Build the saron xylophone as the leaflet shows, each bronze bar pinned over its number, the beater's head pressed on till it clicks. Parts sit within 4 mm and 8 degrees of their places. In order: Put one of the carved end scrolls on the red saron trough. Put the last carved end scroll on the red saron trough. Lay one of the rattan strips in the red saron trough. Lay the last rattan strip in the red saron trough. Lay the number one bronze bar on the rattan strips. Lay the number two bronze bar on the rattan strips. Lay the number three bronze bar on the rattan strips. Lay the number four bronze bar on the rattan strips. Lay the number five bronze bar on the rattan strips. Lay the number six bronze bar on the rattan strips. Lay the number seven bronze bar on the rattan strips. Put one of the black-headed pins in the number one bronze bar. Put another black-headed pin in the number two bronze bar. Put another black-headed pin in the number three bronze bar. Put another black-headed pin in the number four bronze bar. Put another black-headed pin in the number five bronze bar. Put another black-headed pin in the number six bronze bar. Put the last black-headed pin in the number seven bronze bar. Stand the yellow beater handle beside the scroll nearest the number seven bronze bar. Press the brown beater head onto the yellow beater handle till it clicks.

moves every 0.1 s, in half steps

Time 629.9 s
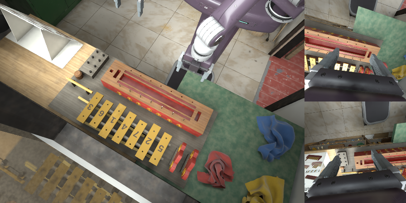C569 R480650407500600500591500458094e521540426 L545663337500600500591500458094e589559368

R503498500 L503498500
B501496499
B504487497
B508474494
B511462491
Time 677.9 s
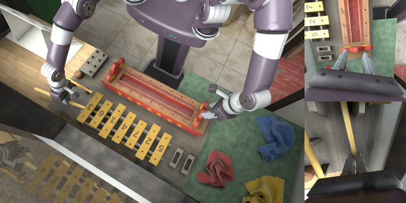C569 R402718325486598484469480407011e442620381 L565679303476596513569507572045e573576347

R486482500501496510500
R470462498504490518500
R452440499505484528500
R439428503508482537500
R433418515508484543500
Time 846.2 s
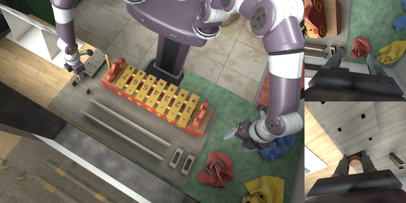C569 R409724364489599490572501430039e437605394 L586676273492599491585502448089e579585338

R494462500499498501490 L410488565493534518500
R491440503500496503490 L393486576493538521500
R491424506501496501490 L384486585493542524500
R503406503 L380488586493544527500
R516392502501496499500 L381490587493546527500
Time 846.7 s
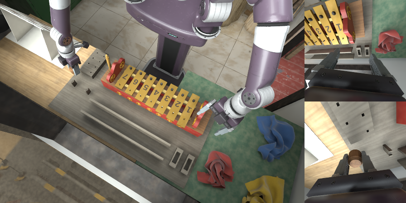C569 R408708365488599489573502432039e441592398 L559673292471595491561511421094e571574352

R525382500500494497500 L381494587493546527500
R533378502500494497500 L381498587493544527500
R548382501500488497500 L381504587494544528500
R565392498500480497500 L383508589494544528500
R588414498501470499500 L383514589493544527500
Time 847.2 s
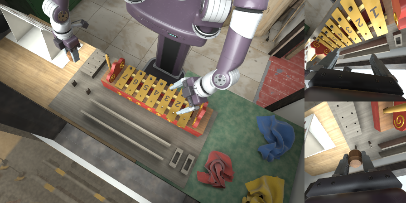C569 R419678364490599488580501440039e456572409 L528674315449586501523514404094e563572360

R605438499501464499500 L386516589491544528500
R609462500501462496500 L390518587493542527500
R606476500501464496500 L394518583493540524500
R593484501500468497500 L403516575493538524500
R581488500500472497500 L414514569494534523500
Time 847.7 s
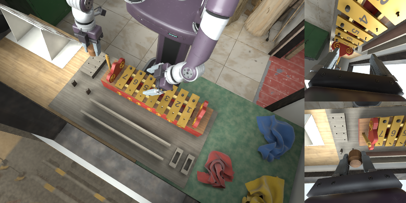C569 R445667364494599486594501467039e471563417 L500680337436575518483508402094e552578362

R565494501500476497500 L427512560495528518500
R551498501500482497500 L438510551496524515500
R531506500499490499500 L450508543496520513500
R514512500500496500500e503504497 L460504533497516511500e468508487
Re500508497 L473502524497510508500e475502485
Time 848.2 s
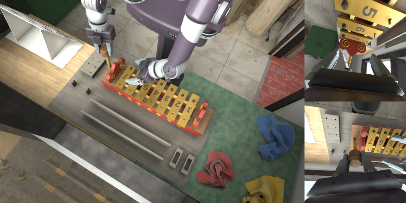C569 R456668363497599485598500480039e475563418 L485683349432568529462502407094e543583361

R501502501 L481502515500506506500
L491500508500504503500
L499498504
hold
hold
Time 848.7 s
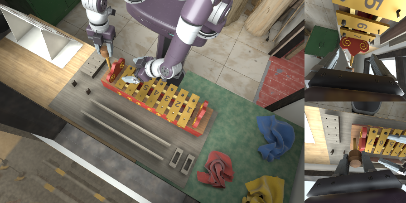C569 R456669363497599486598500480039e475563418 L482683351432566531459500409094e541584360

hold
hold
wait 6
L503500500
hold
hold
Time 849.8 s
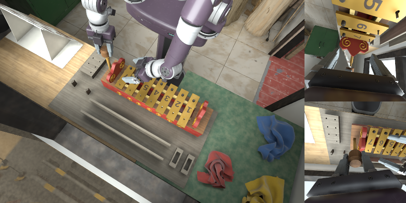C569 R456669363497599486598500480039e475563418 L482683351432566531459500409094e541584360

hold
R500504500 L500498503
R501510499
R501512499
R501512501
R500510503
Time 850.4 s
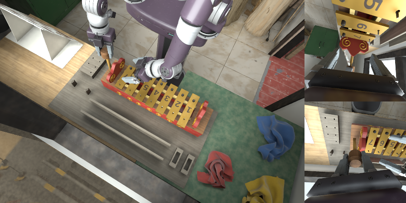C569 R456671363497599486598500480039e475564416 L482683351432566531459500409094e541584360

R501506504
hold
R501502501
hold
L501498501
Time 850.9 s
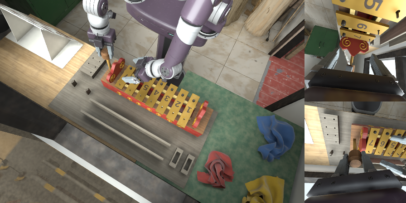C569 R456672363497599486598500480039e474565416 L482683351432566531459500409094e541584360

hold
R501504501
R501508501
R501510501
R500510503
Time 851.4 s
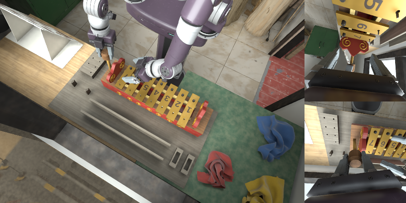C569 R456673363497599485598500480039e474565415 L482683351432566531459500409094e541584360

R501512504
R501512504
R501514501
R501512501
hold
